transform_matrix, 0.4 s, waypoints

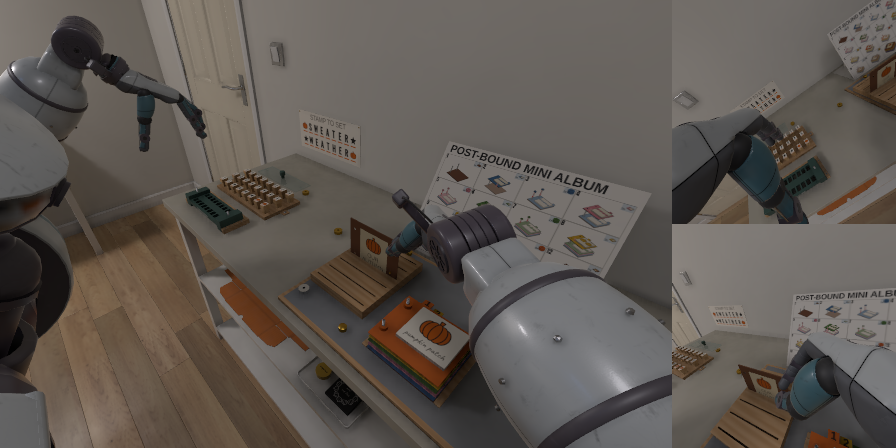R 702 -46 949, -10 63 -77, 98 22 6, 0, tips 22 46 152, 25 71 154, 8 54 92. L 490 527 1083, 0 0 -100, -100 0 0, 119, tips 21 14 152, 30 -130 154, 6 -130 154. Base. Camera 279 -374 1353, 53 65 -55, 76 -65 -3
right matrix: -0.201 0.975 -0.095 0.702 0.745 0.215 0.631 -0.046 0.636 0.056 -0.770 0.949; gripper: 0.000; thumb: 0.022 0.046 0.152; index: 0.025 0.071 0.154; middle: 0.008 0.054 0.092
left matrix: 0.000 -1.000 0.000 0.490 -1.000 0.000 0.000 0.527 0.000 0.000 -1.000 1.083; gripper: 0.119; thumb: 0.021 0.014 0.152; index: 0.030 -0.130 0.154; middle: 0.006 -0.130 0.154
base: 0.000 0.000 0.000

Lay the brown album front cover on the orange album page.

right matrix: 0.204 0.977 0.060 0.739 0.604 -0.174 0.777 -0.024 0.770 -0.123 -0.626 0.944; gripper: 0.004; thumb: 0.021 0.041 0.153; index: 0.023 0.076 0.155; middle: 0.008 0.054 0.093
left matrix: -0.001 -1.000 0.001 0.490 -1.000 0.001 0.000 0.527 0.000 -0.001 -1.000 1.083
